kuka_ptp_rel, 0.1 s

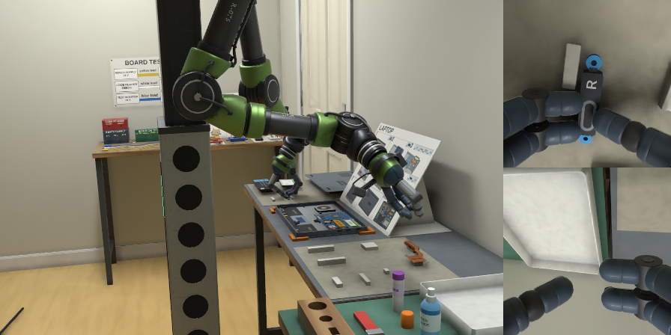R joints 2 -33 113 -64 -63 -56, 346 -349 972, 52 -25 -82, 7 97 -25, 18, tips 0 -18 130, 12 17 131, -12 17 131. L joints 50 7 59 -27 -94 -41, 261 510 807, 2 1 -100, -100 -6 -2, 7, tips 0 12 130, 12 -11 131, -12 -11 131. Torso joints 830. Base. Camera -182 -1409 1327, 16 97 -20, 98 -17 -4

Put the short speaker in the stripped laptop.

L: GRIP(0.0)
L: SET_thumb({thumb_x 0.0, thumb_y 2.8, thumb_z -0.7})
L: SET_index({index_x 0.0, index_y -2.8, index_z -0.8})
L: SET_middle({middle_x 0.0, middle_y -3.0, middle_z -0.7})
